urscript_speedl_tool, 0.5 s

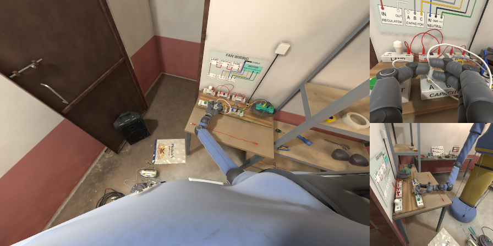R 303 875 775, 53 9 84, 85 -3 -53, 1, tips 0 -15 158, 15 5 159, -15 13 159. Base. Camera 1735, 0 84 54, 100 0 0

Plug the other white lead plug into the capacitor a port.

speedl(in_tool([-0.032, 0.000, 0.000, 0.00, 0.00, 0.00]), a=5)
rq_move(255)
set_thumb([0.000, 0.019, -0.011])
set_index([0.000, -0.014, -0.009])
set_middle([0.000, -0.017, -0.008])
set_base([0.000, 0.000, 0.000])
